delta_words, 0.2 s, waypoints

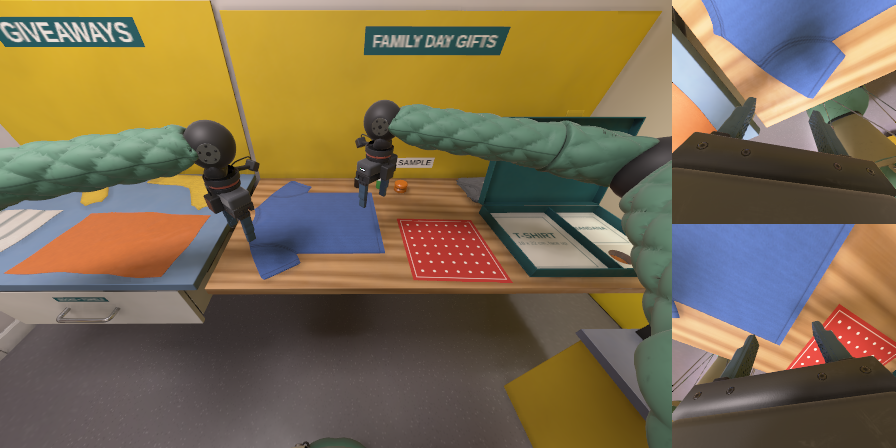R 108 365 546, 0 100 0, 75 0 66, 75. L -236 370 415, 0 100 0, 75 0 -66, 75. Base. Head 0 40. Camera 501, 0 65 76, 100 0 0

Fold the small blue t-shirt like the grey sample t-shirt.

R right 1 down 17 near 16 tipnear 1 ccw 8 close 5 L right 23 down 13 near 5 cw 8 close 5 B500501500 E503499
